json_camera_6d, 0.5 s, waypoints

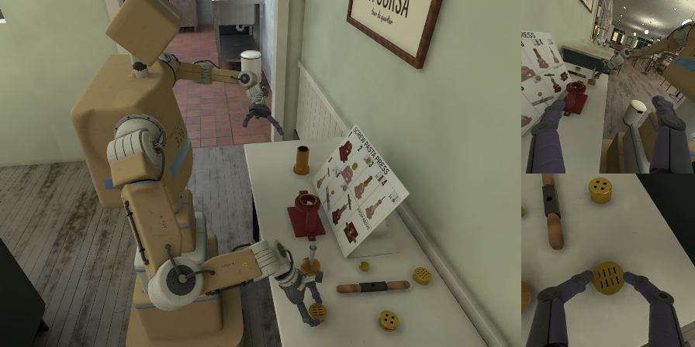R 156 378 924, 56 73 39, -23 59 -78, 43, tips 0 -30 146, 0 29 146. L 11 -172 1276, 12 73 -67, -93 -16 -34, 126, tips 0 75 146, 0 -74 147. Base. Camera 886, 0 -80 -60
{"right": {"position": [0.156, 0.378, 0.924], "rotation": [0.796, -0.345, -0.497, -0.230, 0.586, -0.777], "gripper": 0.043, "thumb": [0.000, -0.030, 0.146], "index": [0.000, 0.029, 0.146]}, "left": {"position": [0.011, -0.172, 1.276], "rotation": [0.355, -0.665, -0.657, -0.927, -0.157, -0.342], "gripper": 0.126, "thumb": [0.000, 0.075, 0.146], "index": [0.000, -0.074, 0.147]}, "base": [0.000, 0.000, 0.000]}

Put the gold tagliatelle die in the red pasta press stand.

{"right": {"position": [0.206, 0.298, 0.914], "rotation": [0.823, -0.367, -0.434, -0.140, 0.608, -0.781], "gripper": 0.028, "thumb": [0.000, -0.005, 0.137], "index": [0.000, -0.006, 0.132]}, "left": {"position": [0.011, -0.172, 1.276], "rotation": [0.355, -0.665, -0.657, -0.927, -0.156, -0.342], "gripper": 0.126, "thumb": [0.000, 0.075, 0.146], "index": [0.000, -0.074, 0.147]}, "base": [0.000, 0.000, 0.001]}
